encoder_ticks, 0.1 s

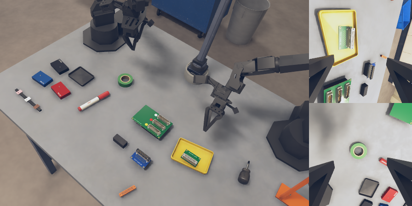R joints 63 -7 98 0 88 132, 210 -180 227, 2 3 -100, 93 36 3, 66. L joints 73 -2 122 129 -57 -168, 291 176 131, 68 0 -73, 73 3 68, 66. Camera 780 241 811, -54 -29 -79, -57 82 9
2763,1963,3162,2046,3047,3547,66,2874,2022,3439,3517,1400,140,66

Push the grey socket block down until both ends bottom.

done
